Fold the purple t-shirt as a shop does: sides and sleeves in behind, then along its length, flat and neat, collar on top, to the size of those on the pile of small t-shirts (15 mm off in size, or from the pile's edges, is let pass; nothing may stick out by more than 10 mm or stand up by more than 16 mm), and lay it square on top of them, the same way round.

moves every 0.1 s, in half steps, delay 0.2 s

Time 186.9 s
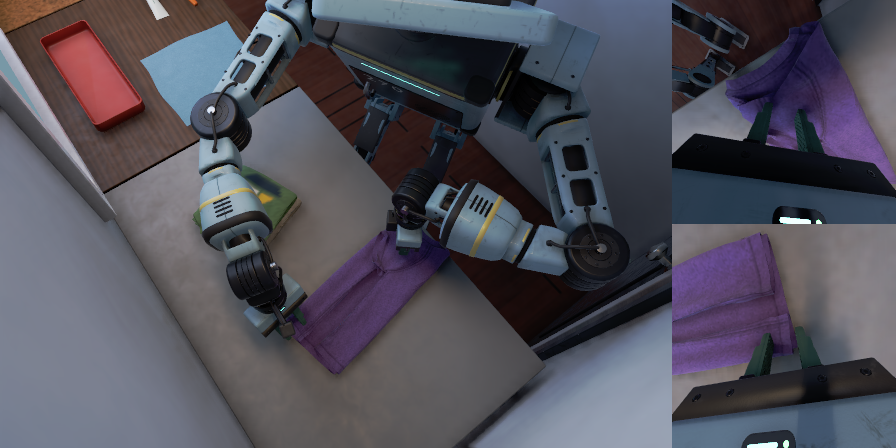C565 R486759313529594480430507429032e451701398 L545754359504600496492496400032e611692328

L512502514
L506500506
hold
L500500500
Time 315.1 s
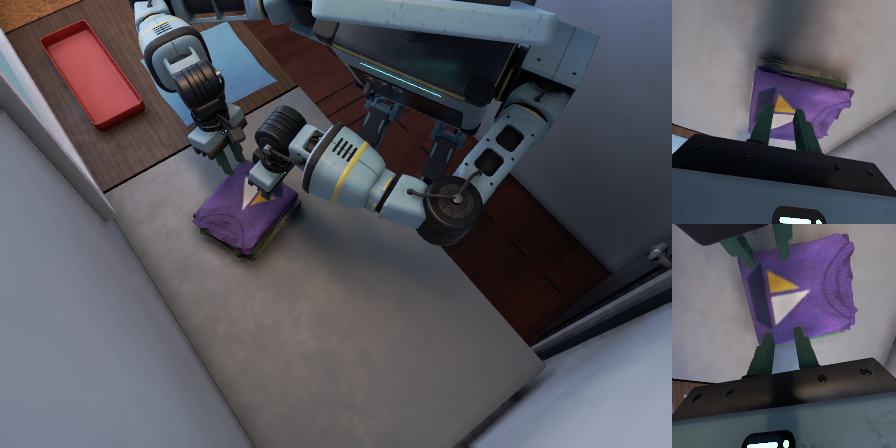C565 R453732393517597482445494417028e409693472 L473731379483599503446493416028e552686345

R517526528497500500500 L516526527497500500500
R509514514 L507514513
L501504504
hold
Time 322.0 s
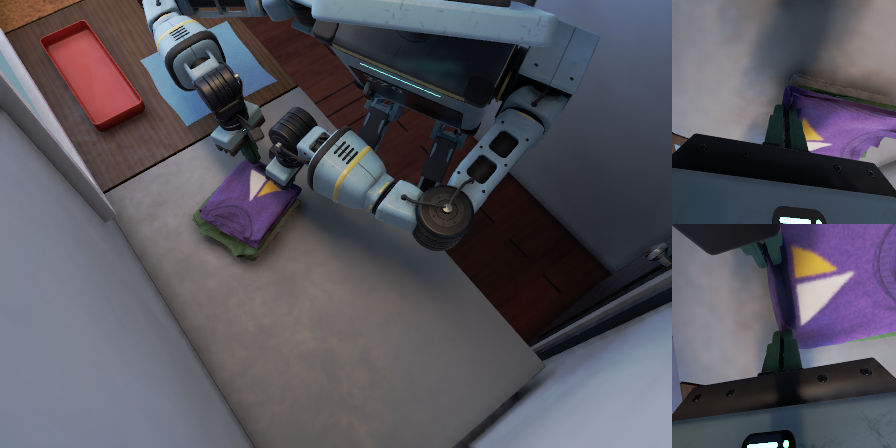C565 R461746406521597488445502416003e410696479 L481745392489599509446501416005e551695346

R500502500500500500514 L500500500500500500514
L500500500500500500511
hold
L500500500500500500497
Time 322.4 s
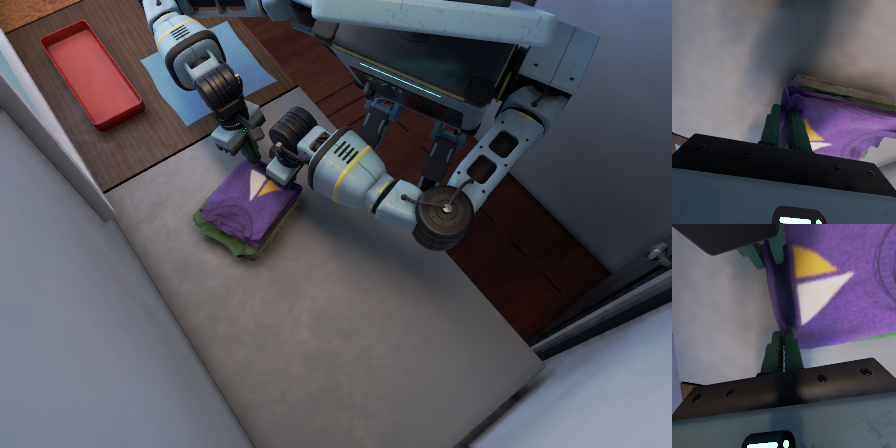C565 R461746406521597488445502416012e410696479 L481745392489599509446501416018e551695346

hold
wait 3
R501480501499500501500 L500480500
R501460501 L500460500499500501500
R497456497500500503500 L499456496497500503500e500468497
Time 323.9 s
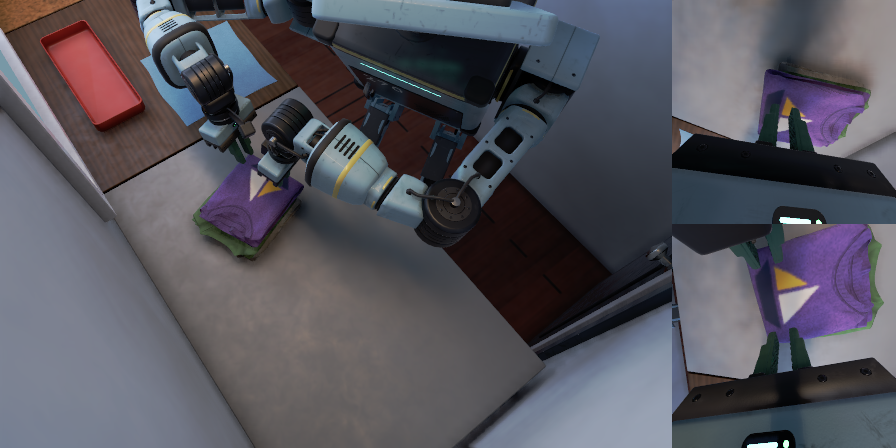C565 R457733400519597488445501416017e409693473 L478732387487599508445500416015e552688345

R484500476503500506500 L487502470501500501500
R475502462504500507500 L480500455
R470502451504500507500 L475500445501500504500
R465500450506500508500 L474502444
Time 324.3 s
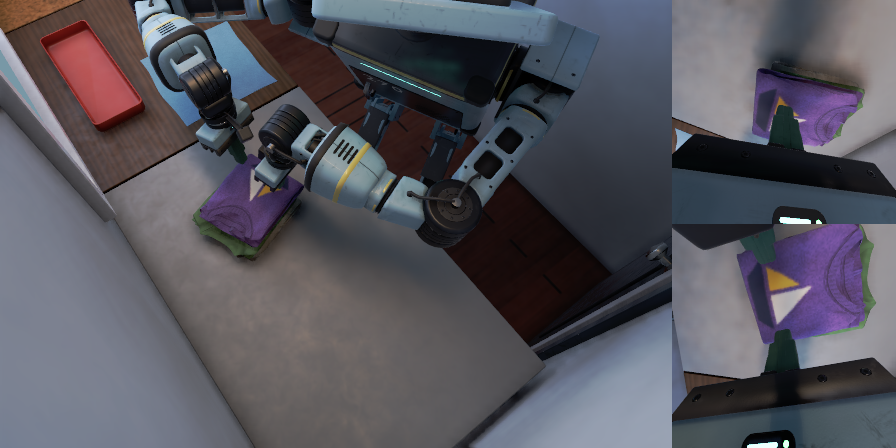C565 R456733398517598489445500416000e409693471 L476733384487599509445500416000e552688345

R465502452506500508500 L474504447501500504500
R465512455503500506500 L472512451
R467520457 L474522452e490502507
R473522465 L478524462
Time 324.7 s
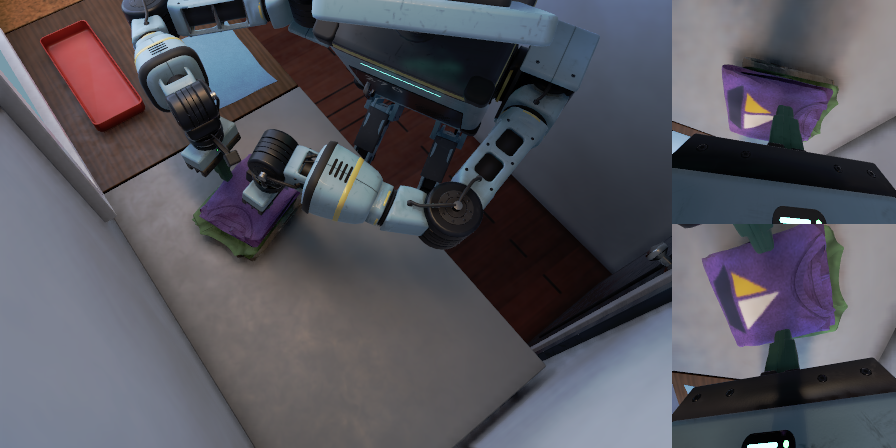C565 R448734386511599493445501416000e410694460 L470733371484598510445500416000e553689345

R481520476 L485520472
R491514489 L493514487
R496504496
hold
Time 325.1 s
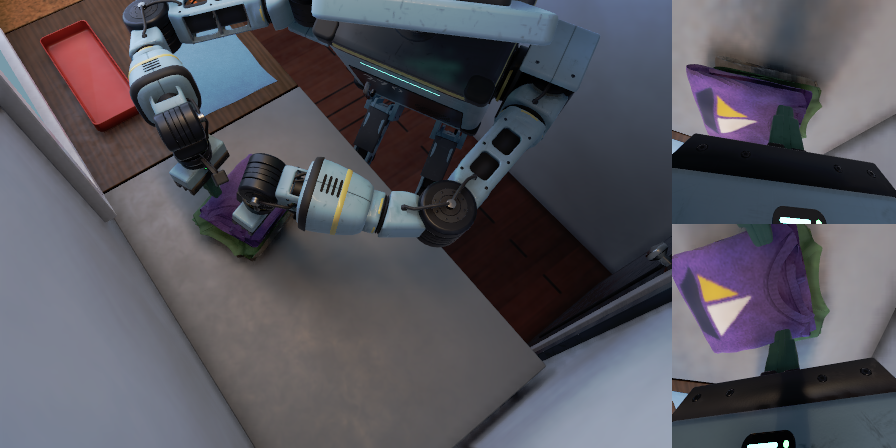C565 R443739380511599494445501416000e410696455 L466738364484598511445500416000e551690346

hold
R500502497 L499502496
R498506493 L496504493
R496510490 L494510489
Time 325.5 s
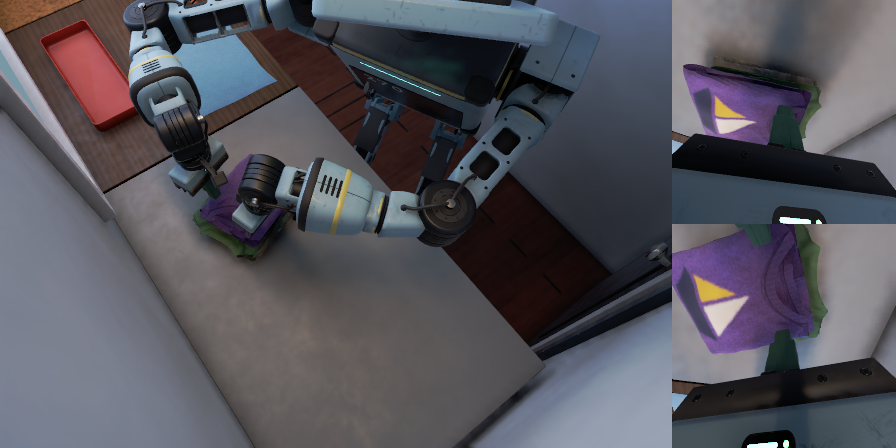C565 R442739379511599493445500416000e411696455 L466738364484598510445500416000e551691346

R494512489 L494512489
R494514489 L496514490
R497516489 L494516492
R497518492 L496516493
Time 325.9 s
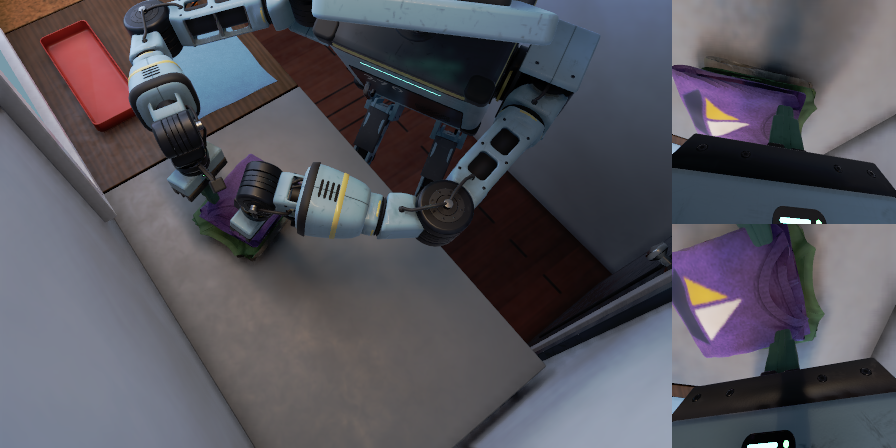C565 R441741377511599493445500416000e411697454 L464740361483598510445500416000e550692347

R496518493 L497516494
R499514496 L497512494
R500510497 L497510497
hold
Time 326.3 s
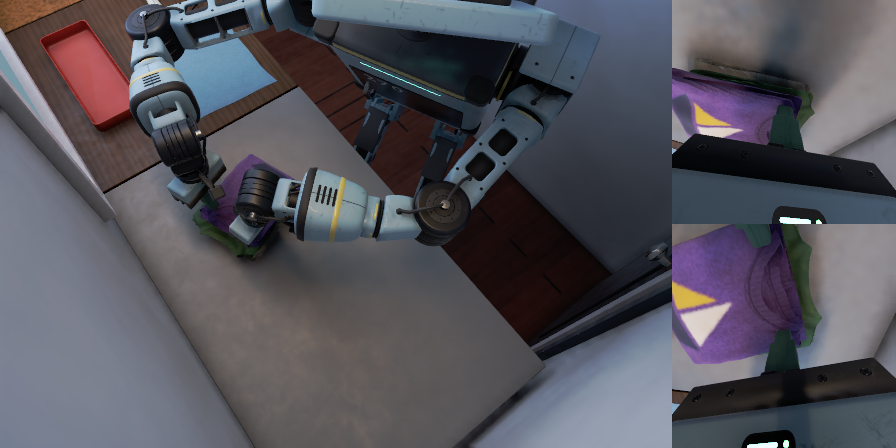C565 R440745375511599493445500416000e411699453 L464743360484598510445500416000e549693348

hold
hold
R500502500 L500502500
R500504500
R500506500 L500504500
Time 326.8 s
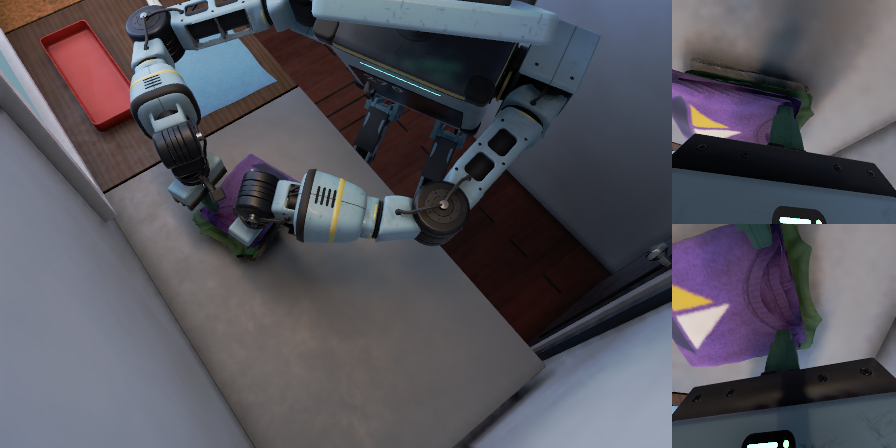C565 R441746375511599493445500416000e412699452 L463744360483598510445500416000e549694348

R500506500 L500506500
R500508500 L500508500
R500508500 L500506500
R500506500 L500506500
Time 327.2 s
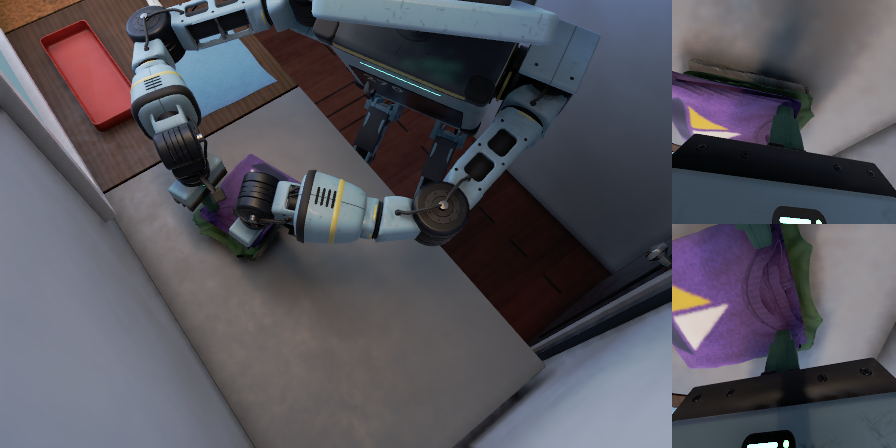C565 R441747375511599493445500416000e412700452 L463745360483598510445500416000e549695348

R500504500
hold
hold
R497504497 L497502497
R494502494 L497502494
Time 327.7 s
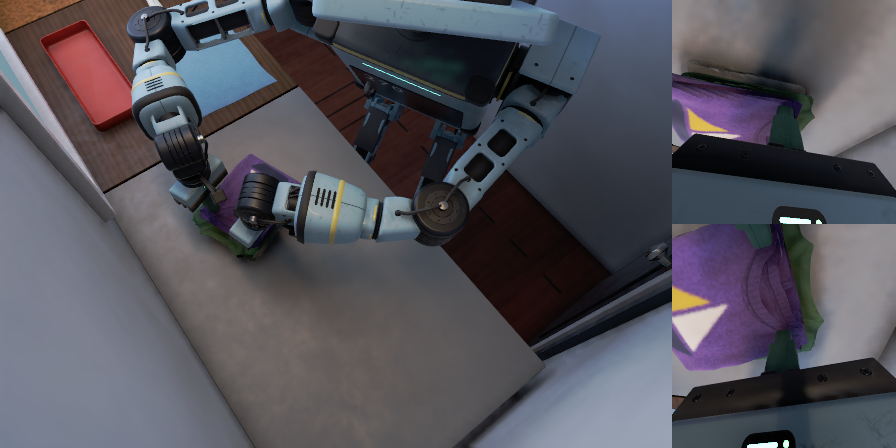C565 R441748375511599493445500416000e412700453 L463746360483598510445500416000e549695348

R493502493 L496502493
R493502493 L494502492
R493502493 L493502493
R494502494 L493502493
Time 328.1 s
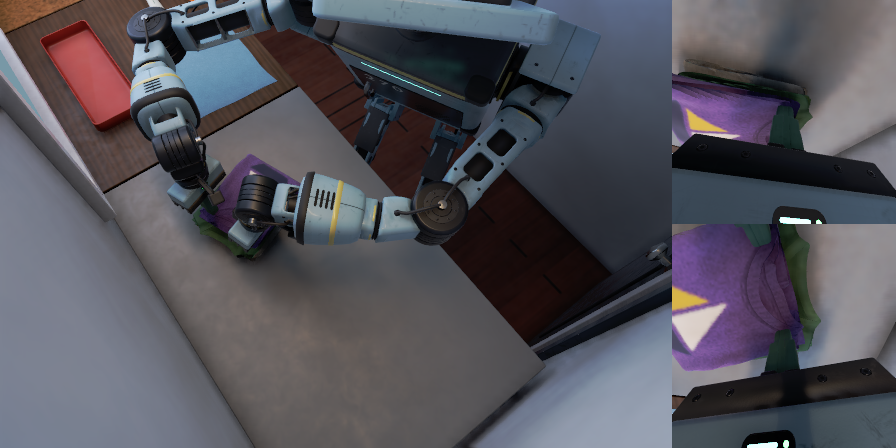C565 R440748374511599494445501416000e412700452 L463746359484598510445500416000e549695348

R494502494 L494502492
R493502493 L494502492
R493502493 L494502492
R494502494 L494502492
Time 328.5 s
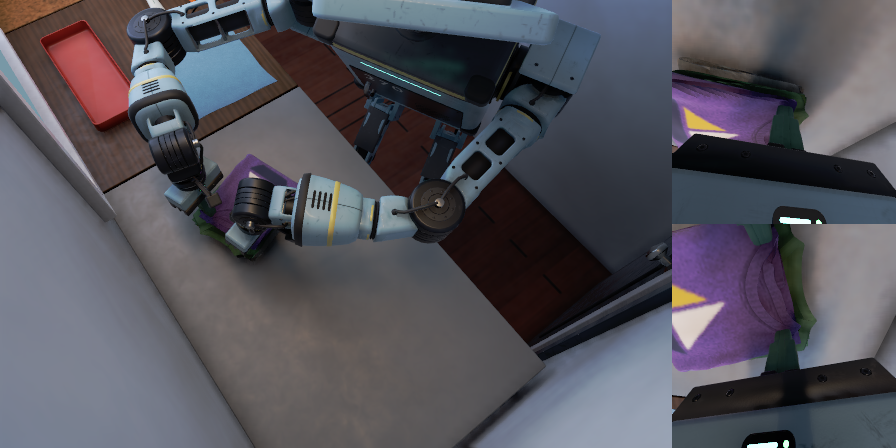C565 R438748373511599494445500416000e412700451 L462746357484598511445500416000e548695349

R494500494 L494502492
R494502494 L496502493
R494502494 L496502493
R496502496 L494502492
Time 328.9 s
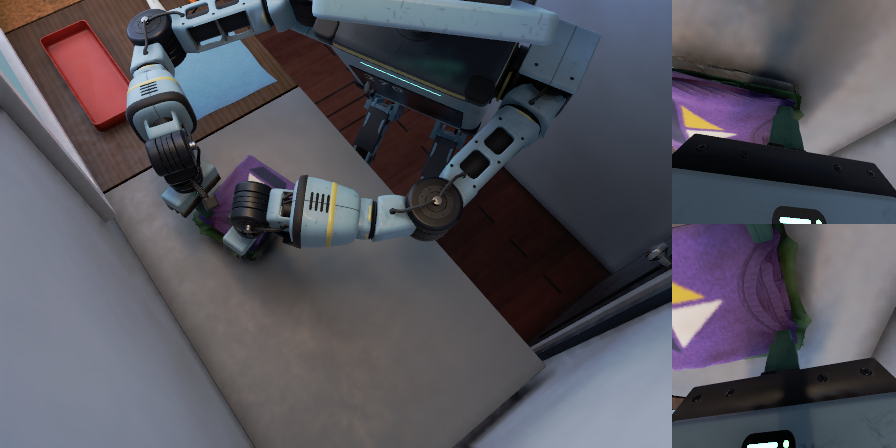C565 R437748372511599493445500416000e412700451 L461746356484598511445500416000e547695350

hold
hold
R499502499
hold
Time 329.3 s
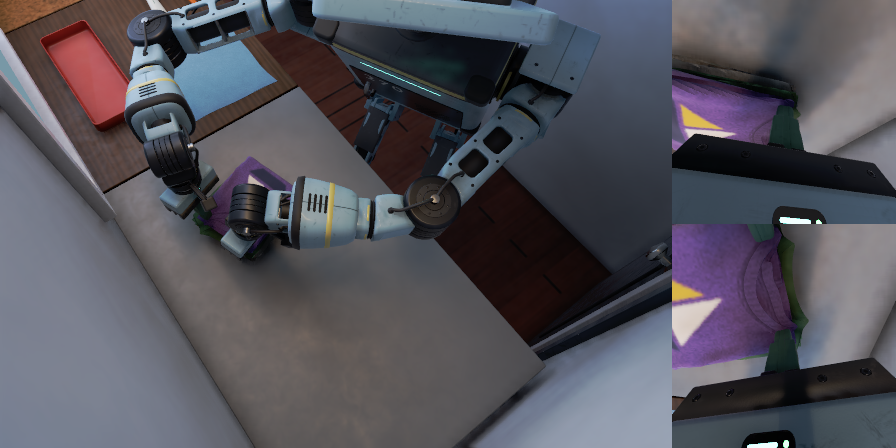C565 R436748372511599493445500416000e412700450 L460746355483598510445500416000e546695351

hold
R497502497 L497502497
R496502496
R494502494 L496502496
R496502493 L497502494
R496502493 L497502494
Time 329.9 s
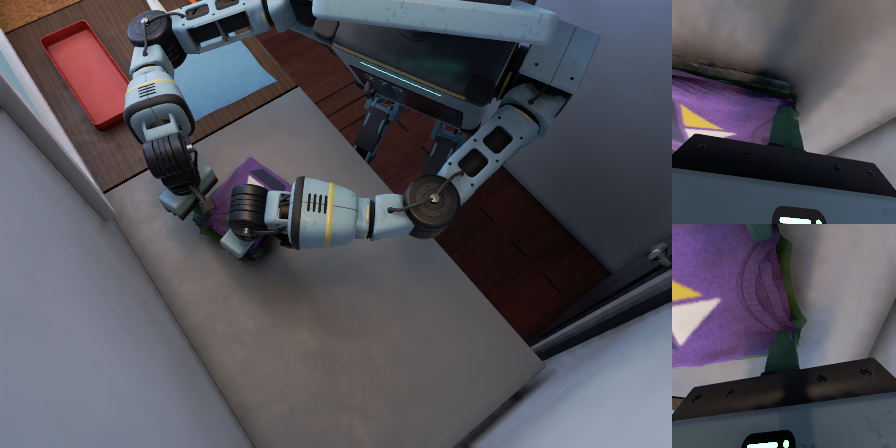C565 R436748371511599494445500416000e412700450 L460746354483598510445500416000e546695351

R494502494
R494502494 L497502497
R496502493 L496502496
R496502493 L496502496
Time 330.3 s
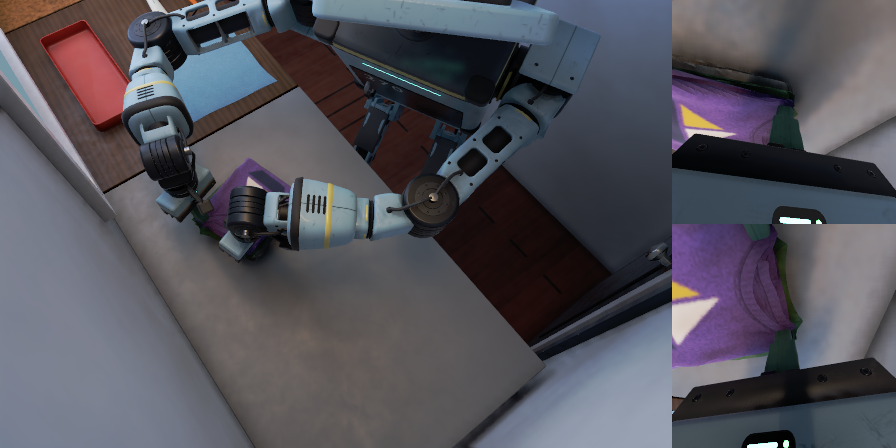C565 R435748370511599494445500416000e413700449 L459746354483598511445500416000e545695352

R496502493 L496502496
R494502494 L497502494
R494502494
L497502497
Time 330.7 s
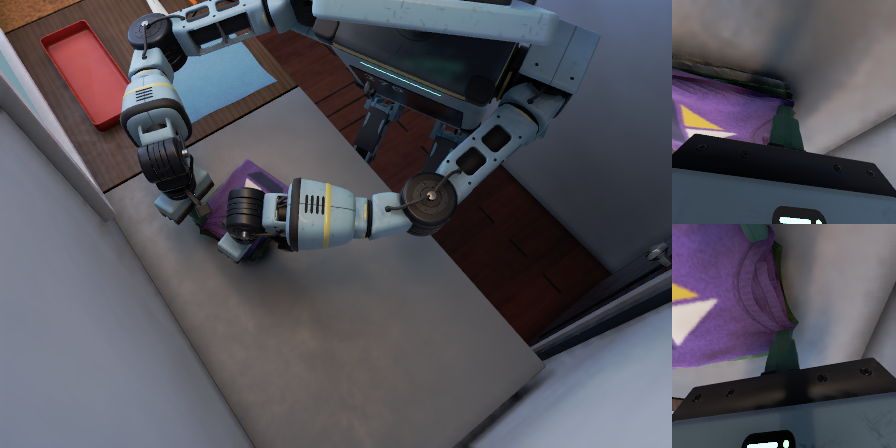C565 R434748369511599494445500416000e413700448 L459746353483598511445500416000e545694352

hold
hold
hold
R500494500 L500494500
R500486500e497488500 L499488499
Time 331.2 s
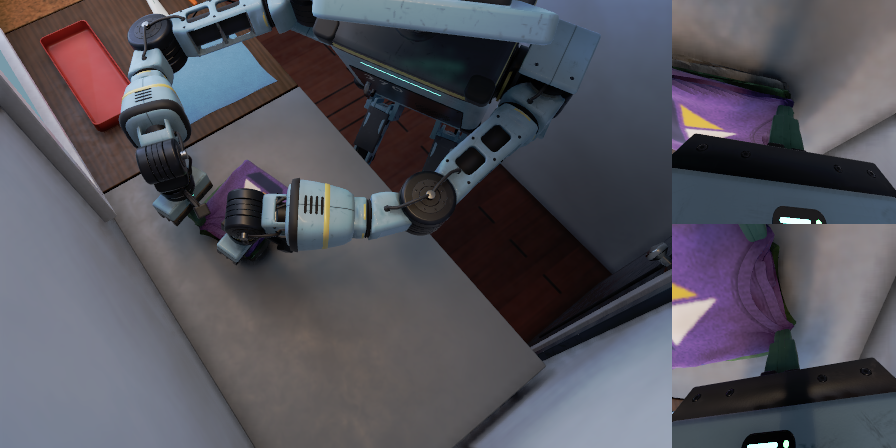C565 R434748368511599494445500416000e413700447 L458746353483598511445500416000e544694353

R499480499 L499484499
R499480499 L500484500
hold
R500496500
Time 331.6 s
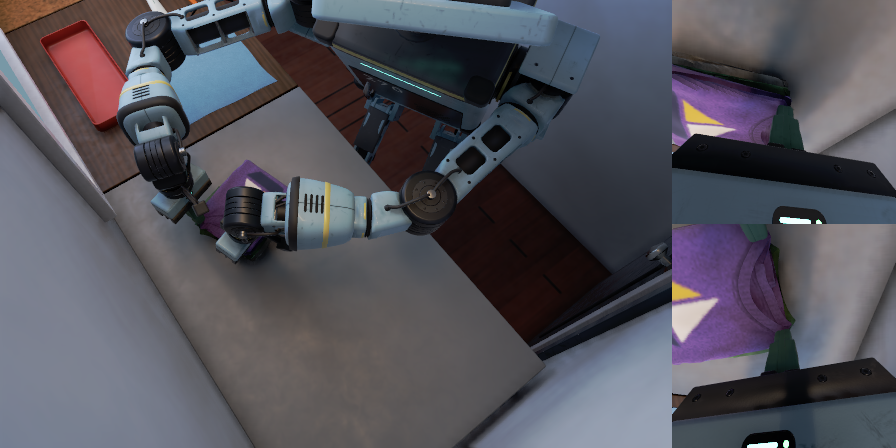C565 R433745368511599493445500416000e413699447 L458744352483598510445500416000e544693353

hold
hold
R503496503501500501521 L503496503499500499521
R507492507501500504500 L504492507
R511492511503500506500 L509490511499500499500
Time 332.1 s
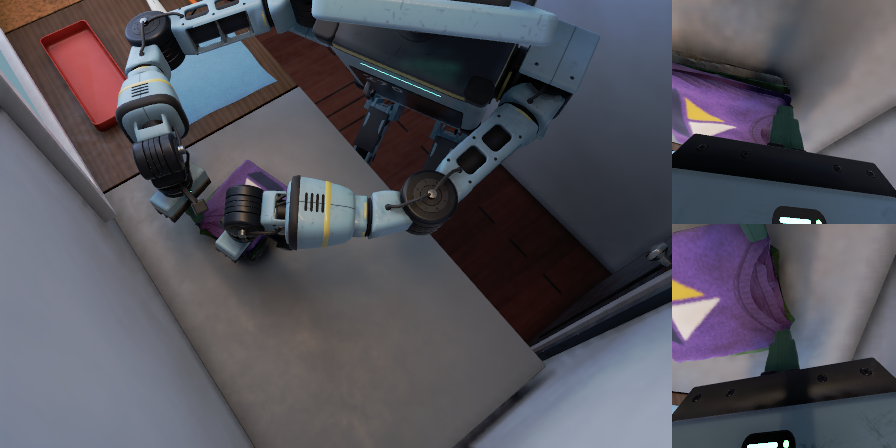C565 R434744368510599494445500416000e412698447 L458743352483598510445500416000e544693352

R513492515504500507500 L512492517500500497500e508488491
R516496518 L513496518e510492490
R516502518 L512500517
R512506517 L509504514
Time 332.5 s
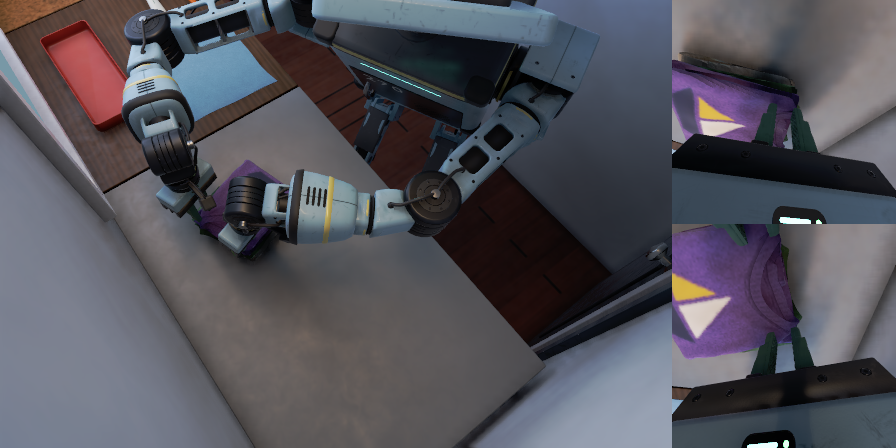C565 R436742371506600496445500416021e412697447 L460741355485598509445500416021e545691351

R509506511 L507506513
L504504507
hold
hold
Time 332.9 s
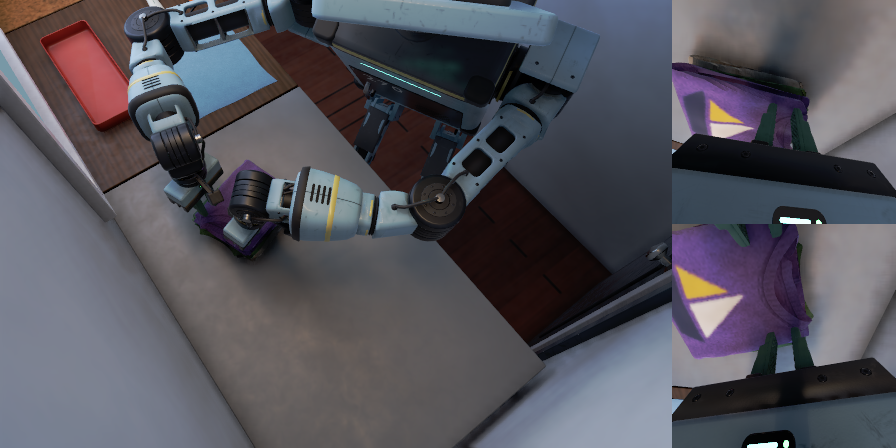C565 R438743374506600496445500416021e412697449 L462742358485598509445500416021e547692349

R500502500 L500502500
R500504500 L500504500
R500508500 L500506500
R500508500 L500508500
R499510501 L500510500
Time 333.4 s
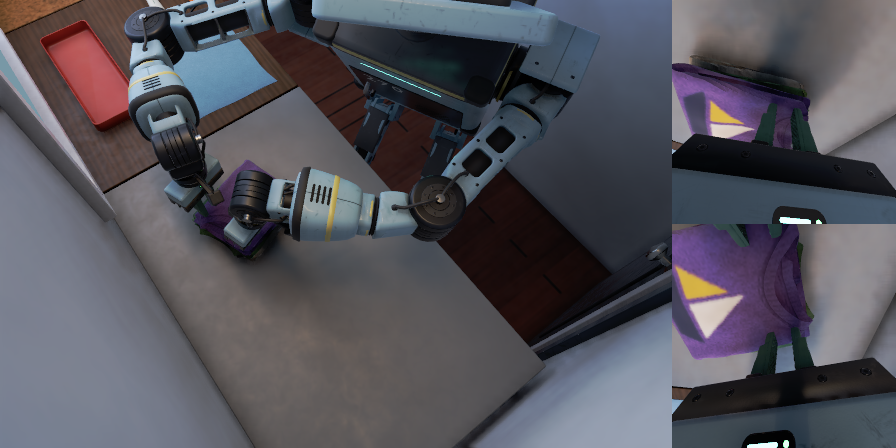C565 R438744374506600496445500416021e412698450 L462742358485598510445500416021e547692349

R499510501 L500508500
R500510500 L500508500
R500510500 L500508500
R500510500 L500508500
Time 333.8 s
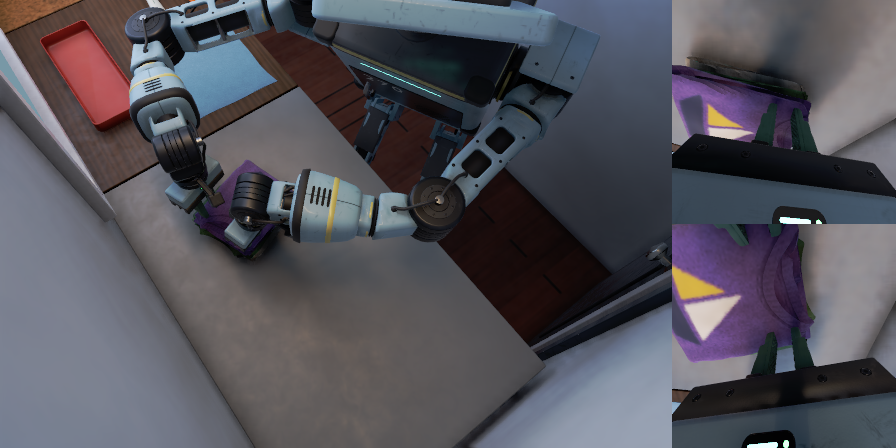C565 R438746374506600496445500416021e412698450 L462744358485598510445500416021e547693349

R500510500 L499508499
R500508500 L500508500
R500506500 L500506500
hold
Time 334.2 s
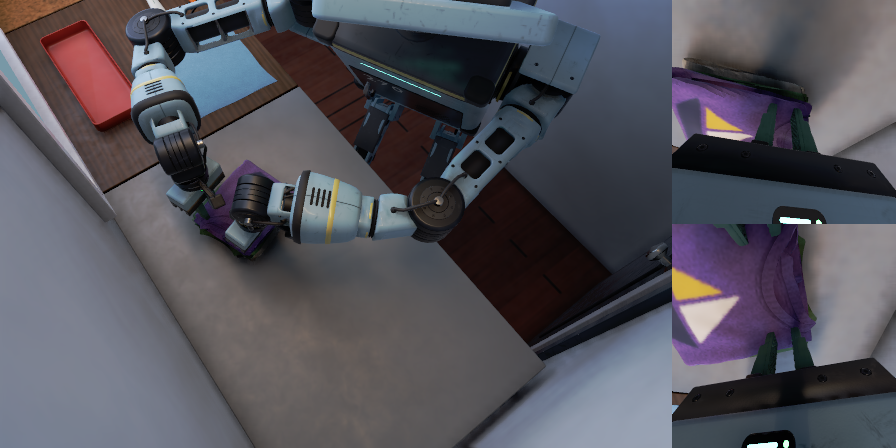C565 R438747374506600496445500416021e412699450 L462745358485598510445500416021e547694350

hold
R499504499501500501497 L499504499500500500497
hold
R499504499500500500497 L499504499499500499497
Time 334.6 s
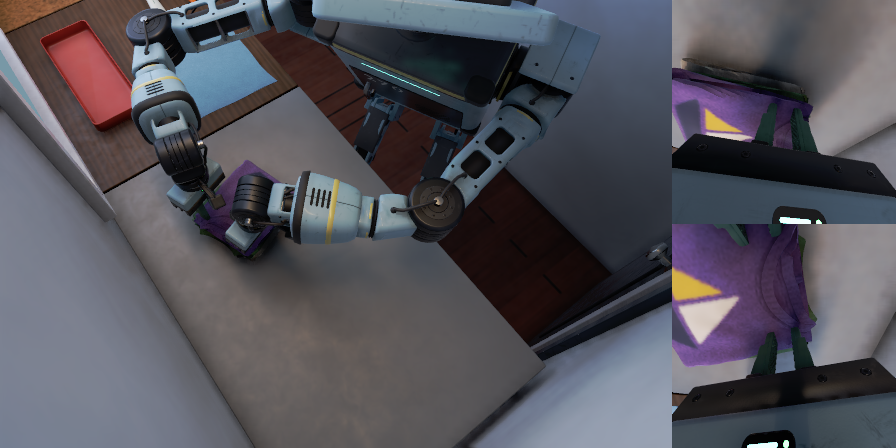C565 R438748374506600496445500416021e412699450 L462746358485598510445500416021e547694350

R497504497
R497504497500500500497 L497502497500500500497
R499504496
R499504496500500500497 L497504497500500500497
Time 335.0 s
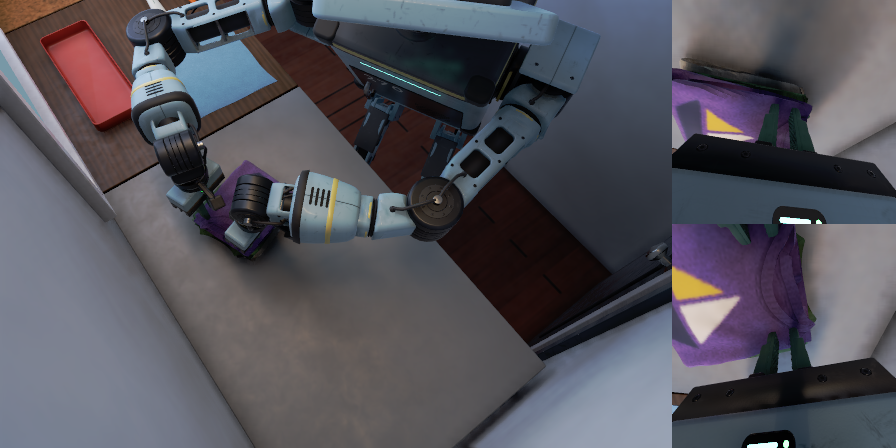C565 R438748374506600496445500416014e412699450 L462746358486599509445500416013e547694350

L497504497
R499504496500500500497 L497504497500500500497
hold
R499504496500500500497 L497504497500500500497
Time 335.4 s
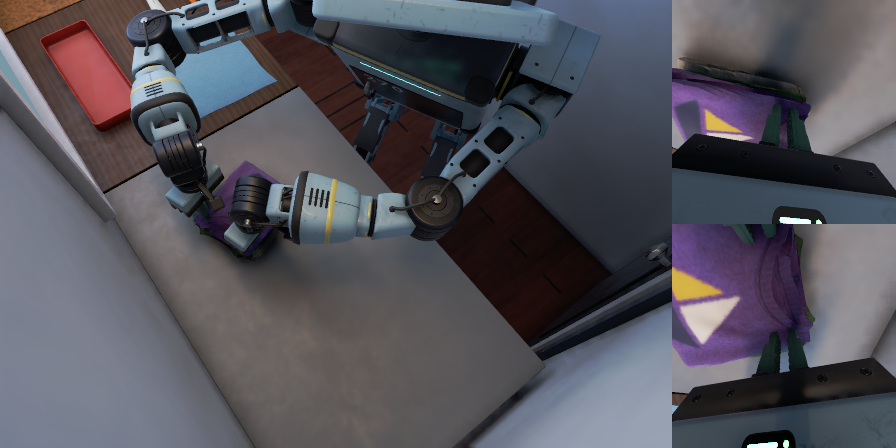C565 R438748373506600496445500416008e412699449 L462746357485599509446500416006e547694350

hold
R499504496
R497504494 L497502497
hold
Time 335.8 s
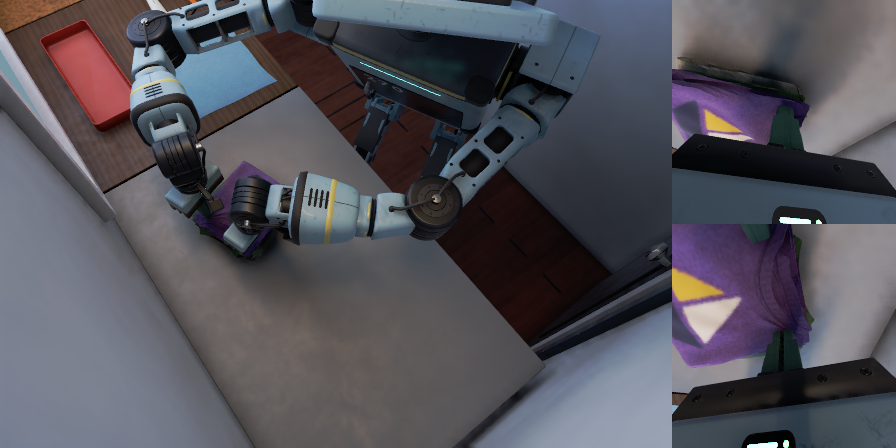C565 R438748373506600497445501416003e412699449 L461746357485598509446500416000e546694350

R496504496 L497504497
L497504497
R497504494 L499502496
L499502496
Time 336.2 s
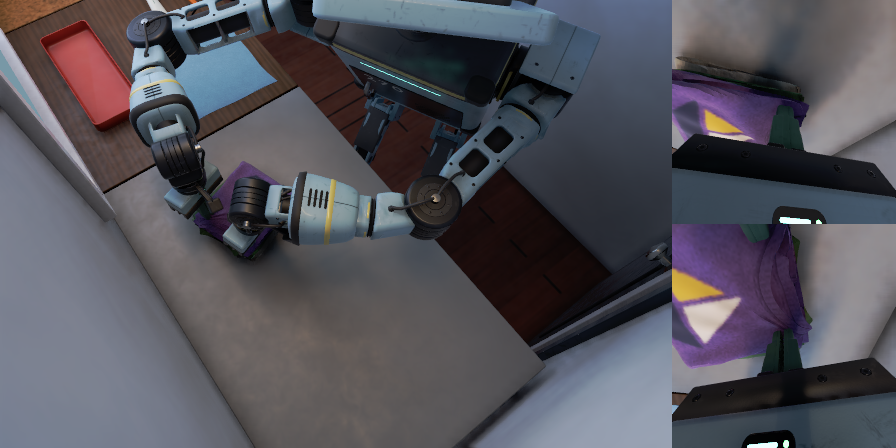C565 R437748373506600497445501416003e412699448 L461746357485598509446500416000e546694351

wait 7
R499502499
R499498499
R499496499
R499494499
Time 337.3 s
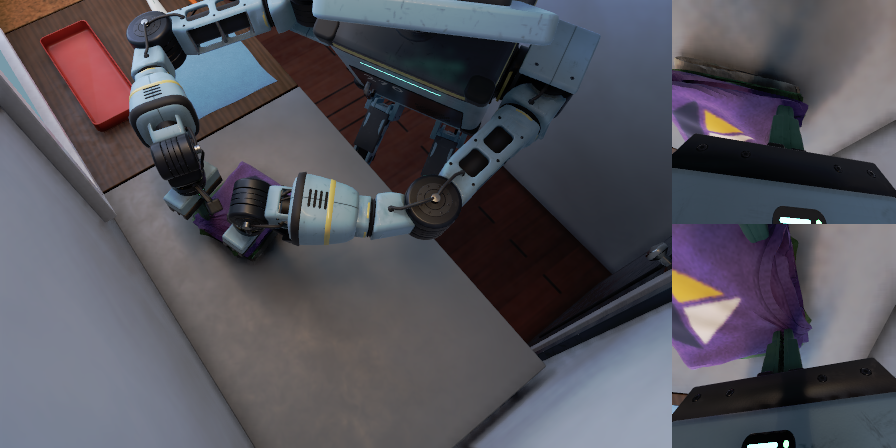C565 R437748372506600497445501416003e412699448 L461746356485598509446500416000e546694351

R499494499
R499494499
R499496499
R497498497
